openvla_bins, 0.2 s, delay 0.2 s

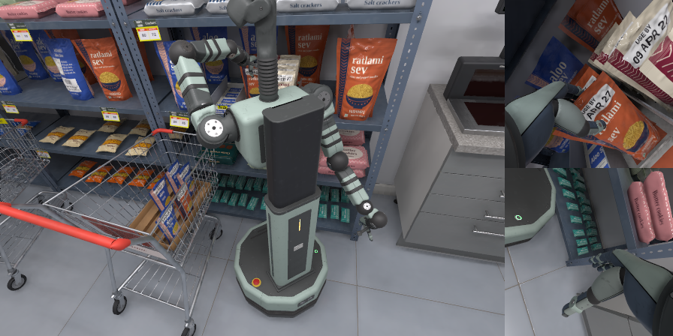R 546 305 1307, 28 79 55, -13 -54 83, 81, tips 13 -10 103, 18 89 104, 3 90 105, -11 90 102. L 9 -476 1348, 19 51 84, -33 84 -43, 37, tips 12 -15 104, 18 -65 105, 3 -64 105, -11 -65 103. Base. Camera 1631, -8 -74 -67

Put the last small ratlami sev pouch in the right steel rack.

128 128 128 128 128 128 255 128 128 128 128 128 128 128 128 128 128 128 128 123 122 108 138 123 120 120 128 128 128 128 128 128 128 128 128 128 128 128 128 128 128
